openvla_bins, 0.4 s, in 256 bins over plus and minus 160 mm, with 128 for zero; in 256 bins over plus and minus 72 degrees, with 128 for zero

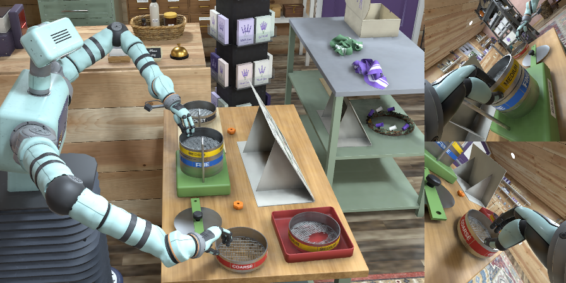R 23 289 1464, 38 58 72, 64 -73 25, 22, tips 12 22 104, 18 57 105, 3 57 105. L -86 -25 1860, 27 94 20, -61 1 79, 0, tips 12 -33 103, 17 -44 105, 4 -45 105. Base. Camera 1847, -1 -86 -51

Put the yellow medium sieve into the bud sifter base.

128 128 128 128 128 128 70 128 128 128 128 128 128 128 128 128 127 130 131 126 129 127 0 128 128 128 128 128 128 128 128 128 128 128 128
